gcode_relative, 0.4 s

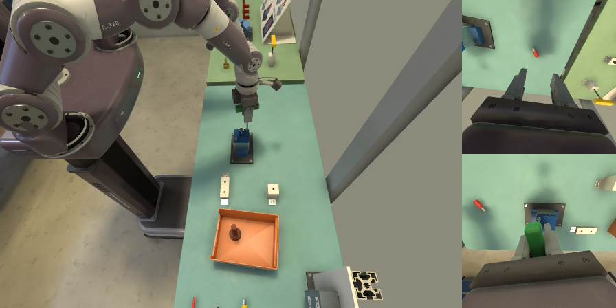R 482 37 1022, 0 -1 -100, 21 -98 0, 24. L 463 258 1048, 19 3 -98, 1 100 3, 50. Base. Camera 479 -482 1602, -7 53 -85, 100 4 -6

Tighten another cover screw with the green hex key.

T1 G91 G1 X0.1 Y-0.1 Z-0.6 A0.1 B-0.5 C-40.5 S0.0
